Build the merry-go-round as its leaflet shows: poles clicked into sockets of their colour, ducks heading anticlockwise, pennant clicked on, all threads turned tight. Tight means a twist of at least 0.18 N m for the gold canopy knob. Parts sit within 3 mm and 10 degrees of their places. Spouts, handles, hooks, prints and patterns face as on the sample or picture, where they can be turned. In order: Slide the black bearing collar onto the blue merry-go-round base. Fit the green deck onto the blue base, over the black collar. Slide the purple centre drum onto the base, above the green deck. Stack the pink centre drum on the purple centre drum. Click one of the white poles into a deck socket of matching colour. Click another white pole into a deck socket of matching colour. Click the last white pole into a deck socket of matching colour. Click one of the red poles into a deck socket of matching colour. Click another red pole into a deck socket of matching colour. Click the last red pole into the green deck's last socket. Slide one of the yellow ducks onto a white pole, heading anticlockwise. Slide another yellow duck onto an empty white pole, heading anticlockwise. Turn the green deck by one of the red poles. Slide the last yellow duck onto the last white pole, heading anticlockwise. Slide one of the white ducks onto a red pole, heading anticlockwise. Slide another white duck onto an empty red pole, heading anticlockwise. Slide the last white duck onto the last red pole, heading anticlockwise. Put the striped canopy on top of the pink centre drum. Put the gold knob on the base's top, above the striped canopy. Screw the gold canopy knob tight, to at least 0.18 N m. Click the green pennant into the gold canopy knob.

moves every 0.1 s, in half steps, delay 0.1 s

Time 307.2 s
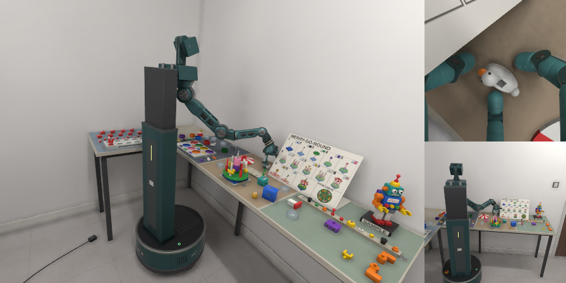C518 R607644569504600494407506537046t500469652i527516653m472516652e523595588

Rt500505500i495497499m504498500
Rt500503500i497498499m504498500
Rt500503499i495497498m503498499
Rt500507497i490494496m508495497
Rt500510495i486492493m512493494
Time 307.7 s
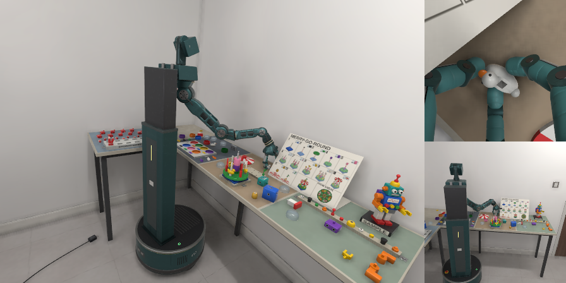C518 R607644569504600494407506537026t500479652i518510652m481511652e523595588

Rm513493494
R500498500
R499478502
R495454506498498499500t500507497
R479436519
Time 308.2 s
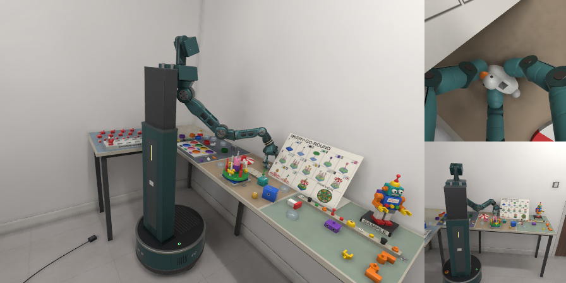C518 R606643569503600494407505537022t500482651i517510652m482510651e523595588

R459430526
R445444508502510501500
R439464482502522501500
R434484454500534503500
R430498437500542503500
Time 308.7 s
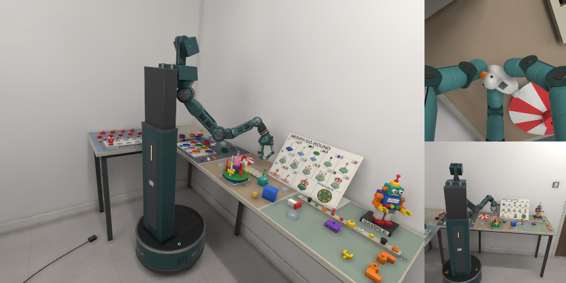C518 R594627570504600493411507546022t500482651i517510652m482510651e517602588

R431506436500544500500
R437506441500542500500
R451504455499532502500
R466502468499520502500
R483502483499510502500
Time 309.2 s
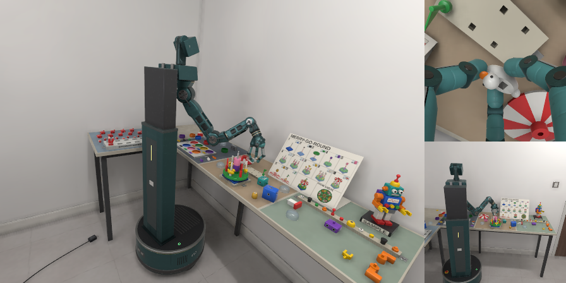C518 R578628556502600493432506573022t500482651i517510652m482510651e510606585

hold
Ri486493493m512494494
hold
hold
hold
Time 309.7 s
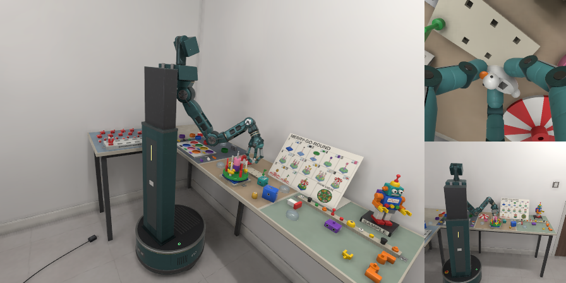C518 R576629554501600492435506576022t500482651i517510652m482510651e510607584

R500498500
R500490500e500490500
R500480500e500480500
R500470500e500470500
R500464500e500462500
R500454500t500506498i486493493m512494494e501456498
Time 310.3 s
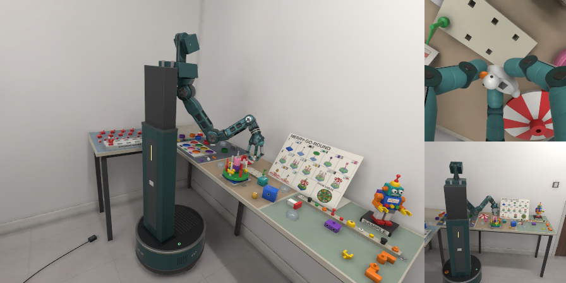C518 R576623554501600492435506576022t500482651i517510652m482510651e510603584

R499446502i486493493m512494494e504454498
R499452502i486493493m512494494e503456500
R500456500i486493493m512494494e501456498
R500458500i486493493m512494494e501456498
R500458500i486493493m512494494e501458498
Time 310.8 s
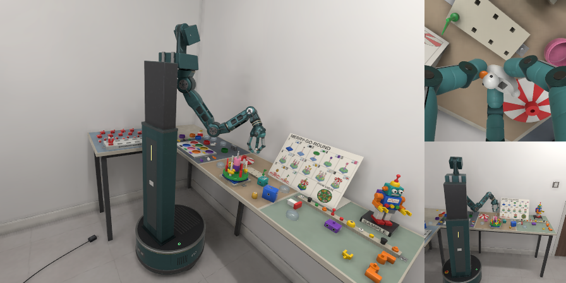C518 R576610554501600492435506576022t500482651i517510652m482510651e510591584

R500462500i486493493m512494494e500460500
R500460500i486494493m512494494e500460500
R500460500i486494493m512494494e500460500
R500462500i486494493m512494494e500460500
R500460500i485494493m512494494e500460500
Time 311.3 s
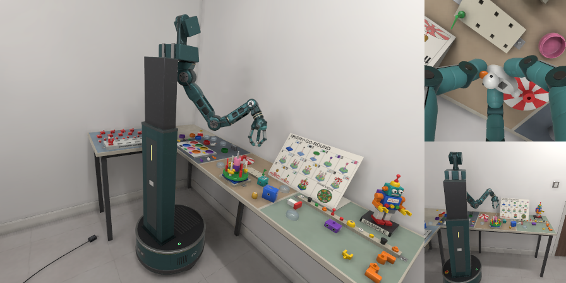C518 R576599554501600492435506576022t500482651i517510652m482510651e510580584

R499460502i485494493m512494494e500460500
R500460500i485494492m512494494e500460500
R500460500i485494492m512494494e500460500
R500460500i485494492m512494494e501460498
R500460500i486494493m513494494e500460500
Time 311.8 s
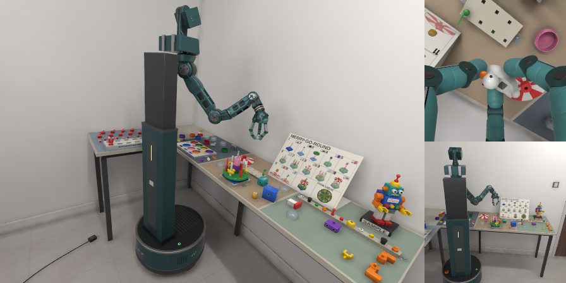C518 R576588554501600492435506576022t500482651i516509651m482510651e510569584

R500460500i486494493m513494494e500458500
R500460500i486494493m513494494e500458500
R497458500i486494493m513494494e500458500
R497458500i486494493m513494494e500458500
R500464500i485494493m513494494e498460499
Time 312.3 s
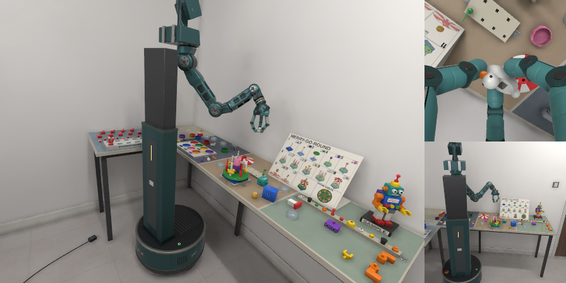C518 R576577554501600492435506576022t500482651i516510651m482510651e510558584

R500472500i485494493m513494494e497462500
R500482500i485494493m513494494e497474500
R500492500i485494493m513494494
Ri485494493m513494494
Ri485494493m513494494
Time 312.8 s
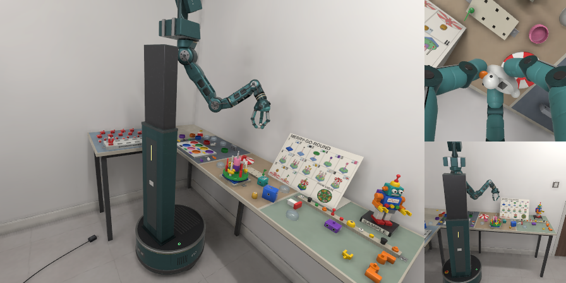C518 R576572554500600492435506576022t500482651i517510652m482510651e509550584

Ri485494493m513495494
Ri485494493m513495494
R497498500500502500500i485494493m513495494
R487506491500506500500i485494493m513495494
R473518482500512500500i485494493m513495494
R454530471500518500500i485494493m513495494
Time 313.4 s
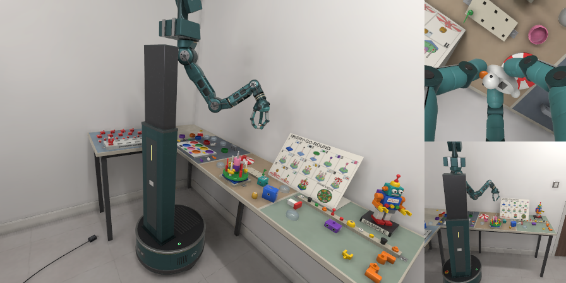C518 R574573552500600492437506578022t500482651i517510652m482510651e509551584

R438538462500524500500i485494493m513495494
R428544454500530500500i485494493m513495494
R424548450502532501500i485494493m513495494
R421550451502532501500i485494493m513495494
R423550452500532500500i485494493m513495494
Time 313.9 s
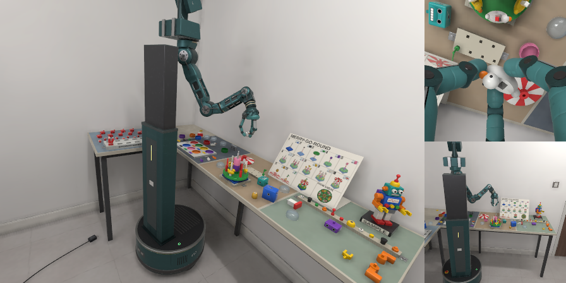C518 R556584541498600493459505591022t500482651i517510652m482510651e497558582

R425550452499532502500i485494493m513495494
R425550452499530502500i485494493m513495494
R433550453500528500500i485494493m513495494
R443548456500528500500i485494493m513495494
R459538465499522502500i485494493m513495494
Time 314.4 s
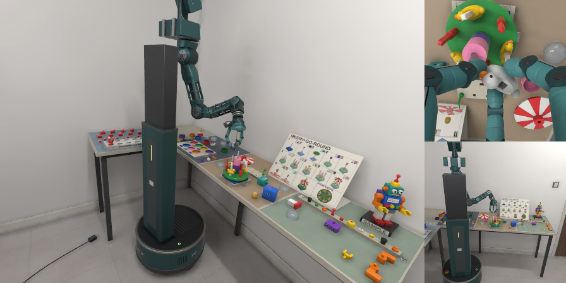C518 R537598528497600494487505599022t500482651i517510652m482510651e484563581

R475526473499514502500i485494493m513495494
R489514485i485494493m513495494
R497506495500502500500i485494493m513495494
R500500500i485494493m513495494
Ri485494493m513495494
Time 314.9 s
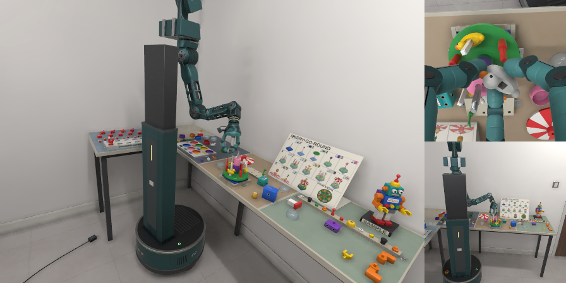C518 R532604523496600495496505600022t500482651i517510652m482510651e481563580

Ri485494493m513495494
Ri485495492m513495494
Ri484495492m513495494
R502498501i484495492m513495494
Ri485495493m513495494
Ri485495493m513495494
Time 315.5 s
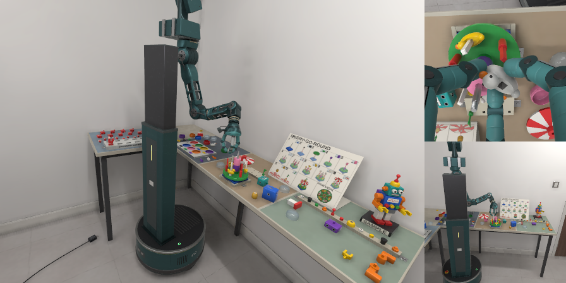C518 R532603523496600494496505600022t500482651i516509651m482510651e481563580

Ri485495493m513495494
Ri485495493m513495494
R497508500501500498500i484495493m513495494
R494522500505502497500i484495493m513495494
R494534500507502495500t500506498i484495493m513495494
R494540500504500495500i484495492m513495494
R497536500503500497500i484495492m513495494
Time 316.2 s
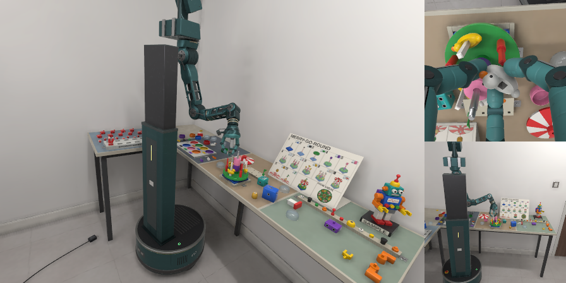C518 R531608523498600498497502600022t500482651i517510652m482510651e479564581

R500526500i484495492m513495494
R500516500i484495493m513495494
R500512500i484495493m513495494
R500508500i484495493m513495494
Ri484495492m513495494
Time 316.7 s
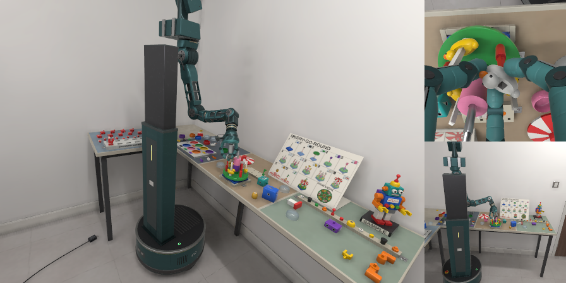C518 R531614523499600499497501600022t500482652i517510652m482510651e478564581

Ri484495492m513495494
Ri484495492m513495494
Ri484495493m513495494
R500510500i484495493m513495494
R500530500i484495493m513495494
R499542502i484495492m513495494
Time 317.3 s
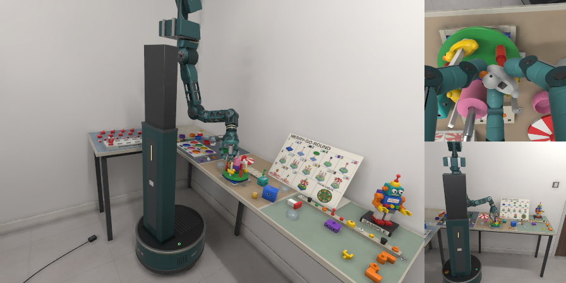C518 R531615523499600499497501600022t500482652i517510652m482510651e478564581

R500540500i484495492m513495494
R500530500i484495492m513495494
R500514500i484495492m513495494
Ri484495492m513495494
Ri484495492m513495494
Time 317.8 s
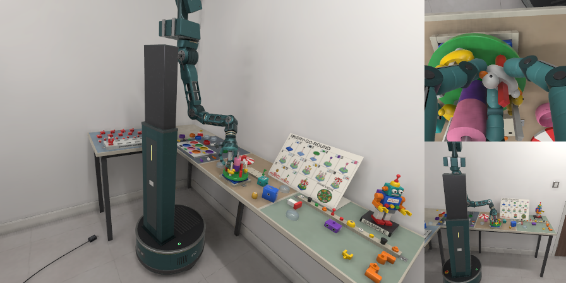C518 R531624523499600499497501600022t500482652i516509652m482510651e478564581

Ri484495492m513495494
R500500503500506500500i484495492m513495494
R501500508500518500500i484495492m513495494
R503498515500530500500i484495492m513495494
R505498522500542500500i484495492m513495494
R506500524500550500500i484495492m514495494
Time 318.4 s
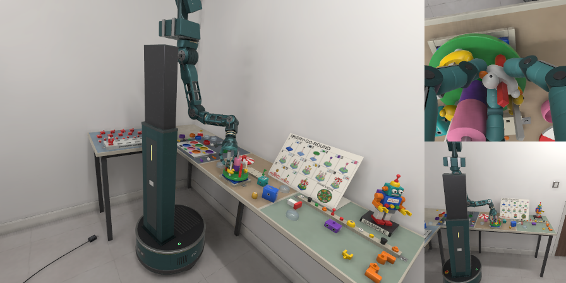C518 R531624526499600499514501599022t500482652i516509652m482510651e480564581

R509500523502554501500i484495492m514495494
R512500523502552501500i484495492m514495494
R514500520500552500500i484495492m514495494
R513500519500546500500i484495492m514495493
R511500515500536500500i484495492m514495493
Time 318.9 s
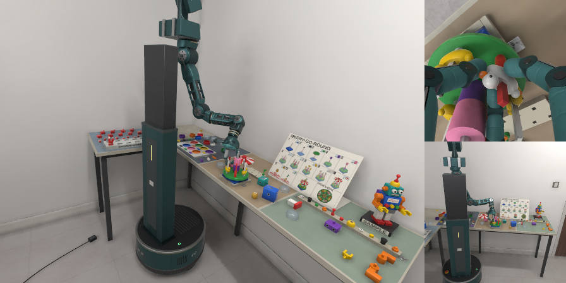C518 R534624531499600499555501583022t500482652i516509652m482510651e487561579

R508500509502524501500i484495492m514495494
Ri484495492m513495494
Ri484495492m513495494
R500500500500500500500i484495492m514495494
Ri484495492m514495494
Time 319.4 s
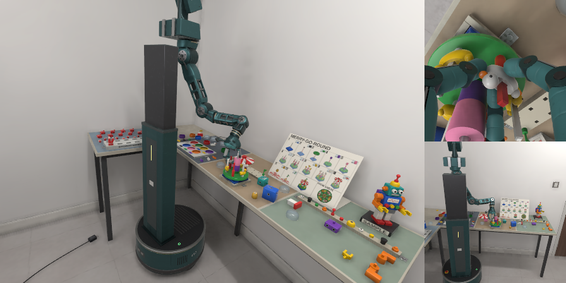C518 R535624534498600500570501571022t500481652i516509652m482510651e491559578

Ri484495492m514495494
Rt500503499i491497496m508497497
R500502500t500501500i499500500m501500500
Rt500499500i501500500m499500500
Rt500498500i501501500m499501500
Rt500497500i501501500m498501500
Rt500497500i502501500m498501500
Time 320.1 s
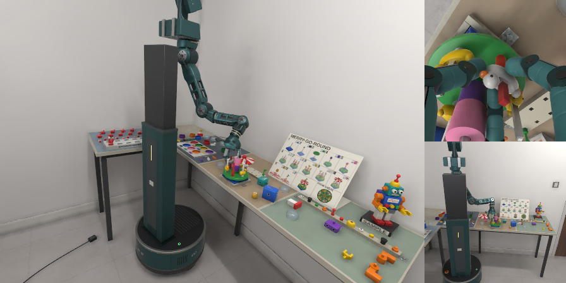C518 R535624534498600500570501571025t500480652i518511652m481511652e491559578

Rt500491500i508504500m492505500
Rt500490500i509505500m491505500
Rm494504500
hold
hold
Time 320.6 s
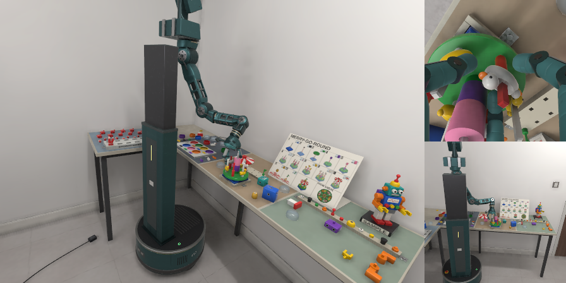C518 R535624534498600500570501571045t500469652i526515652m473516652e491559578

R500474500
R499446502
R499434507500498500500
R497436516500492500500
R496458541502478501500
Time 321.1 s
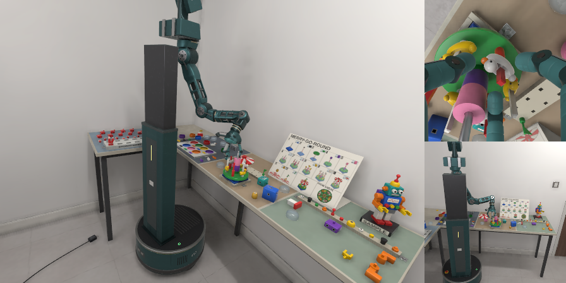C518 R535615534498600500570501572047t500468652i528516652m472516652e491560579

R493484570502466501500
R490502594503460500500
R486512609506460500500
R483516612506460502500
R481518611506462502500
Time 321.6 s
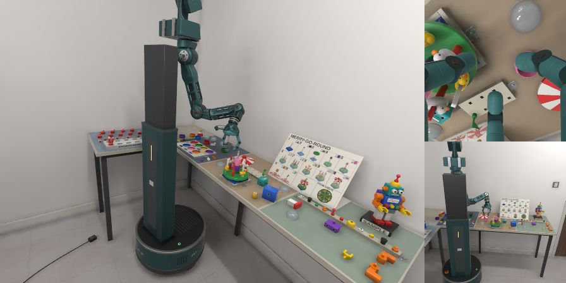C518 R533610554498600501545500589047t500468652i528516652m472516652e480565589

R483520612507462501500
R483522612507462501500
R483522612506462502500
R484520613506462502500
R483520615506464502500
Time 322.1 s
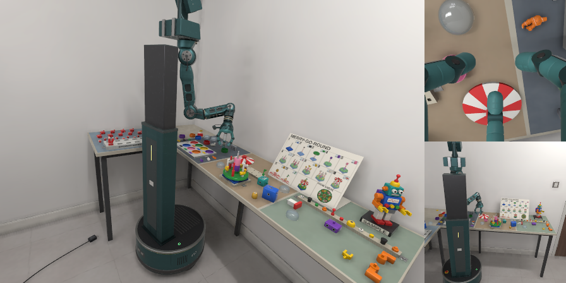C518 R528616585495600504510497599047t500468652i528516652m472516652e468567597

R483522615506464502500
R483522615506464505500
R483522615506464505500
R483520618505468504500
R481520621505470504500
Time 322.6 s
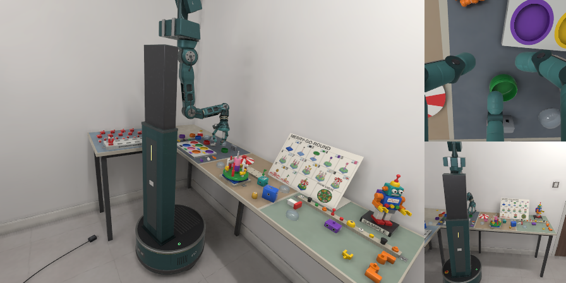C518 R523621616490599505476493597047t500468652i528516652m472516652e466568600

R475522624505474504500
R472522624505482504500
R471528617
R470532606
R475532581502504501500
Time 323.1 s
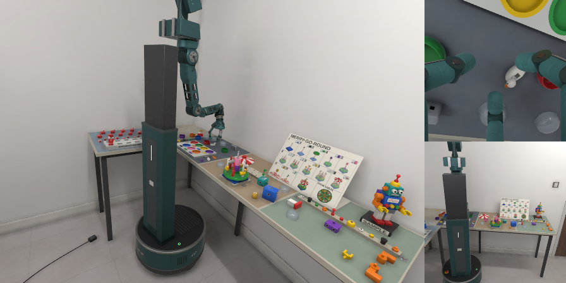C518 R516628648486599504457490590047t500468652i528516652m472516652e472565612

R483526554502506501500
R492516525
R499504507503502500500
hold
hold
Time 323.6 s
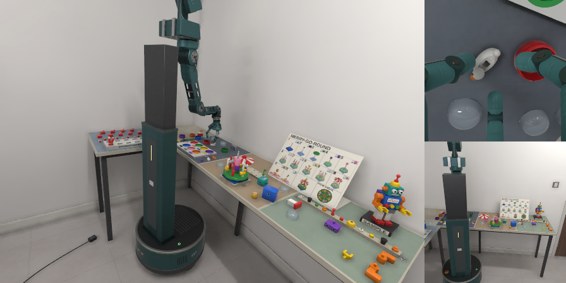C518 R511633661486599505460489591047t500468652i528516652m472516652e475563620

R501514498500494500500t500502500i498499500m501499500
R501528498500488503500t500501500
R500538500t500505499i493496498m506496499
R500540500500496500500t500499500i500500501m499500500
R500534500t500503499i496497499m504498499
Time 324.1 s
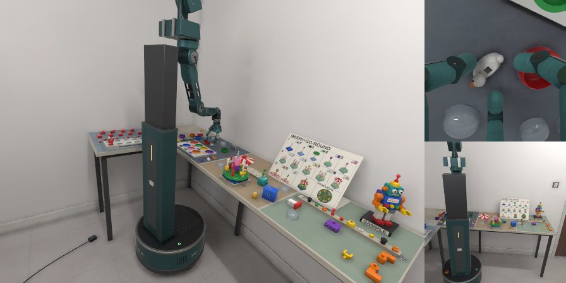C518 R511640661484599505455488589040t500471652i524514651m475514652e476562622

R500524500t500499501i502501501m499500501
R500512500t500503499i496498498m504498499
Rt500507498i491495497m509495497
Rt500499501i502501501m499501501
hold
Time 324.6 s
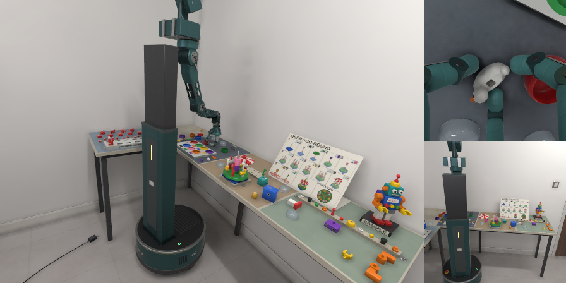C518 R512644661485599505454489588034t500474651i521512651m478513651e477561623

hold
R500502500t500501501i497498501m502499501
R500504500t500503501i496498500m504498500
R500504500t500503501i495497500m505497500
Rt500504501i495497500m505497500
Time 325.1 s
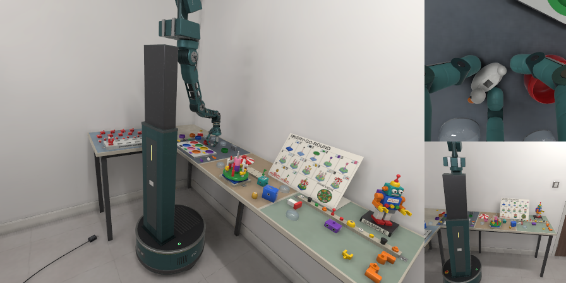C518 R512644661485599505454489588035t500475652i522513653m477513653e477561623

Rt500504500
Rt500503499i495497498m505497498
Rt500507497i491495495m509495495
R499500502t500510496i486492493m514492493
R500480497t500510496i489493494
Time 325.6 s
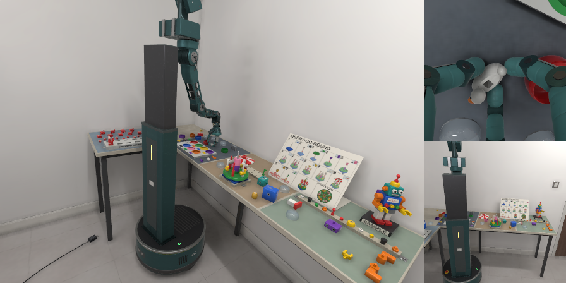C518 R512644661485599505454489588022t500479652i516509651m483510651e477561623

R501456490t500510496i491495496m511493495
R507438467500498500500t500511495i496498498
R512428439500494500500t500511495i502500501m509494495
R517430412i503501502m509493495
R519440395500498500500i503501502m509492495
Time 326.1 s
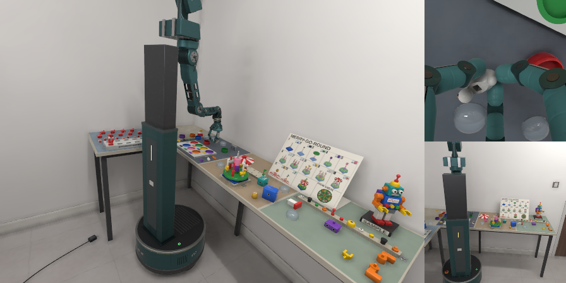C518 R514630652485599505452488587014t500480651i509505648m485508651e471566611

R520454385500502500500t500509496i496497497m508493495
R519466379500504500500m508493495
R516472377497510500500m508493495
R515472378497514500500i498499499m508492495
R515470378498516499500i499499500m508492495
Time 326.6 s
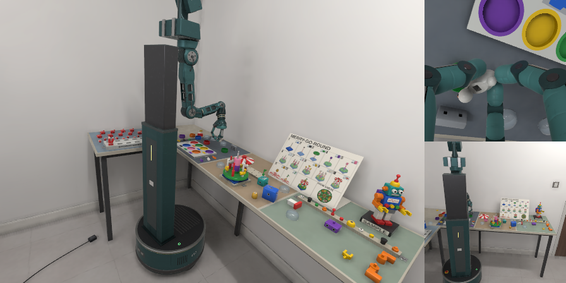C518 R518619623485599506456488589013t500480651i507504647m485509651e464568600

R515470378498516499500m507492495
R514472380497518500500m507492496
R515474378497518500500m507492495
R515474378497518500500i499498499m507492496
R515472378497518500500i499498499m507492495
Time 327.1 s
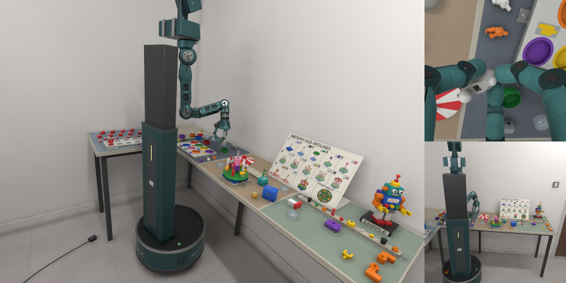C518 R522611587486599509472487595014t500481651i508504648m485509651e462568596

R513472377497518500500i499498499m507492496
R513474377497518500500i499498499m507491496
R515474378497518500500i499498499m507491496
R515474378498518499500i499498499m507491495
R516474377498518499500i499498499m507491495
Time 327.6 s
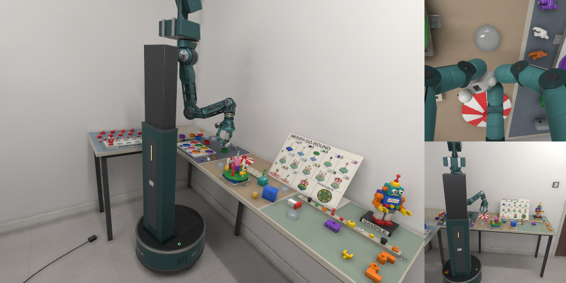C518 R525604558487599511487488598014t500481651i507504647m485509651e472567591

R516476377497520500500i499498499m507491495
R518478378497518500500i500498499m506491495
R519482379497518500500i499498499m506491495
R527496392497516500500t500509496i499498499m506491495
R534512408498512499500i499498499m506491496
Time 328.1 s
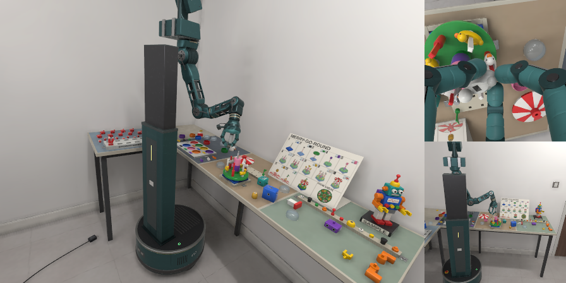C518 R530598525490599513504488599013t500481651i507504647m485509651e487560574

R535524443498506499500i499498499m506491496
R531528476i499498499m506490496
R520520496t500510496i497498499m508490495
Rt500493504i511506506m493504504
Rt500491505m491505505
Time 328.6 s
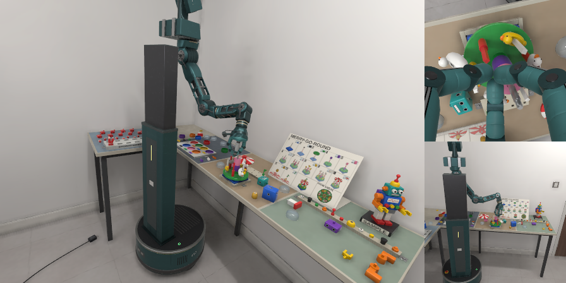C518 R537603511490599513510488599002t500489648i506504647m492505648e495553564

hold
hold
hold
hold
hold
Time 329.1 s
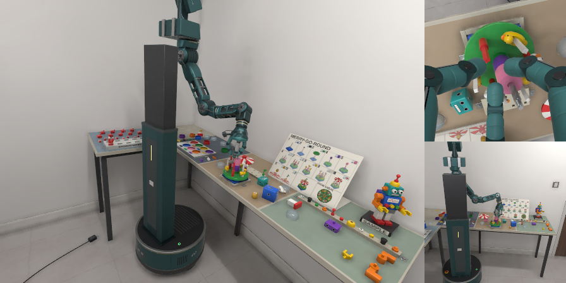C518 R537603512491599512510488599022t500480653i517510652m483510653e495553565

hold
hold
hold
hold
R500478500
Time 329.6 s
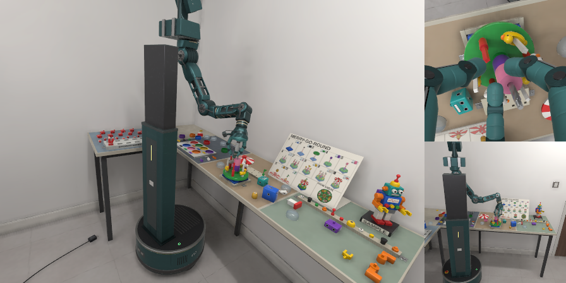C518 R537603512491599512510489599023t500480653i517510652m483510653e495553565

R500454503
R498442511500496500500
R493444526500490500500
R486456554500480500500
R480470578502472501500
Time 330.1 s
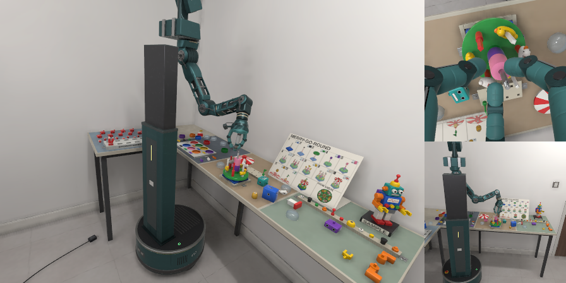C518 R537591515491599511504489599023t500480653i517510652m483510653e494555568

R477482594502466501500
R478488600502462501500
R476490601502462501500
R476490601502464501500
R476490598502464501500
